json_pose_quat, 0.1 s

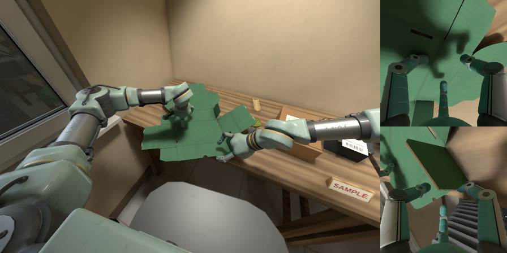R 450 -22 33, 19 53 -83, -70 -52 -49, 58, tips 0 -38 146, 32 19 146, -32 18 147. L 612 219 36, 44 16 -88, 11 97 23, 73, tips 0 45 146, 36 -21 147, -39 -23 147. Base. Camera 104 23 496, 68 20 -70, 29 -96 0
{"right": {"position": [0.450, -0.022, 0.033], "rotation": [0.292, -0.870, 0.395, 0.021], "gripper": 0.058, "thumb": [0.000, -0.038, 0.146], "index": [0.032, 0.019, 0.146], "middle": [-0.032, 0.018, 0.147]}, "left": {"position": [0.612, 0.219, 0.036], "rotation": [0.219, 0.081, 0.967, 0.101], "gripper": 0.073, "thumb": [0.000, 0.045, 0.146], "index": [0.036, -0.021, 0.147], "middle": [-0.039, -0.023, 0.147]}, "base": [0.000, 0.000, 0.000]}

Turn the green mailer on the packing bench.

{"right": {"position": [0.468, -0.031, 0.031], "rotation": [0.292, -0.880, 0.374, 0.010], "gripper": 0.059, "index": [0.033, 0.019, 0.147]}, "left": {"position": [0.611, 0.220, 0.033], "rotation": [0.217, 0.081, 0.967, 0.101], "gripper": 0.080, "index": [0.047, -0.026, 0.148], "middle": [-0.038, -0.023, 0.147]}}
